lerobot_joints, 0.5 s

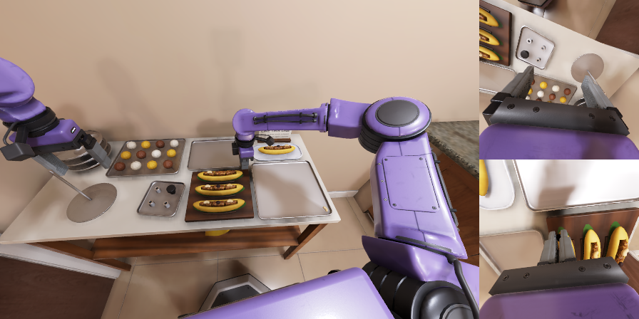R joints 117 28 56 91 -42 -84 -9, 535 -129 87, 0 -1 -100, -100 8 0, 9. L joints 168 16 0 98 7 -84 27, 480 320 265, 0 0 -100, 0 100 0, 94. Torso joints 676. Base. Camera 127 -17 590, 65 -15 -74, -22 -98 0
{"right_j1.pos": 116.6, "right_j2.pos": 28.4, "right_j3.pos": 55.9, "right_j4.pos": 91.5, "right_j5.pos": -42.1, "right_j6.pos": -83.7, "right_j7.pos": -9.3, "right_grip.pos": 10, "left_j1.pos": 168.5, "left_j2.pos": 16.4, "left_j3.pos": 0.5, "left_j4.pos": 98.3, "left_j5.pos": 6.9, "left_j6.pos": -83.8, "left_j7.pos": 27.1, "left_grip.pos": 100, "t1.pos": 676.1, "forward.pos": 0.0, "left.pos": 0.0, "turn_left.pos": 0.0}

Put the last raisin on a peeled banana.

{"right_j1.pos": 113.5, "right_j2.pos": 12.1, "right_j3.pos": 58.8, "right_j4.pos": 80.6, "right_j5.pos": -37.5, "right_j6.pos": -83.4, "right_j7.pos": 0.0, "right_grip.pos": 10, "left_j1.pos": 168.5, "left_j2.pos": 16.4, "left_j3.pos": 0.5, "left_j4.pos": 98.4, "left_j5.pos": 6.9, "left_j6.pos": -83.7, "left_j7.pos": 27.2, "left_grip.pos": 100, "t1.pos": 676.7, "forward.pos": -0.1, "left.pos": 0.0, "turn_left.pos": 0.0}
